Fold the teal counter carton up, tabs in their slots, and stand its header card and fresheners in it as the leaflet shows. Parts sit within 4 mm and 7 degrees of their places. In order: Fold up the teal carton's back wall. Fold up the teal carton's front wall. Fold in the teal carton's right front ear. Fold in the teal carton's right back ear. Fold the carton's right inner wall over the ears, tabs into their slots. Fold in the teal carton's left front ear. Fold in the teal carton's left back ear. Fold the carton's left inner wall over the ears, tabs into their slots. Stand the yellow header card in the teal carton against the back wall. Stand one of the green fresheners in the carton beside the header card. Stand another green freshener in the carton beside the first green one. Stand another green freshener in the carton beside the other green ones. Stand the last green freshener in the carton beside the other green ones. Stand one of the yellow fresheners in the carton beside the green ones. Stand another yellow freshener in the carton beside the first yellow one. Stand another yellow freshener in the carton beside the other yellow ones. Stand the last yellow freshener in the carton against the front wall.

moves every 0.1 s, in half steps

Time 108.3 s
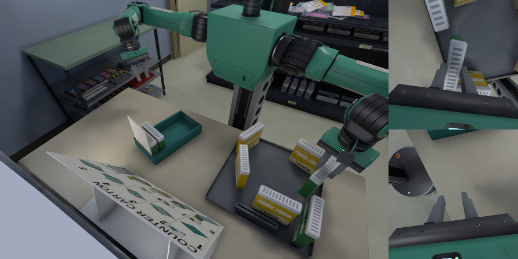C545 R439617453523594474426500432034e418574559 L592617327500600500445500583029e675586365

L497386503500502500500
L473394511500512500500
L445414520500522500500
L416452528499532499500
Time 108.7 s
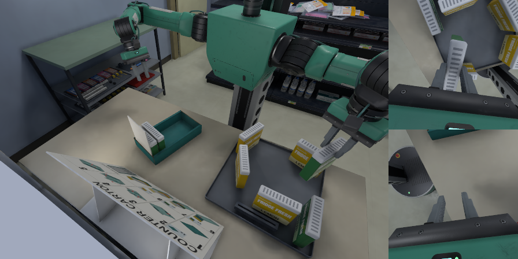C545 R439617453523594474426500432034e418574559 L583597330500600500455500589029e668577358

L396484534500540500500e438430455
L389498539500542500500e432428458
L389500539499542501500e421434458
L388502537499544501500e411438460
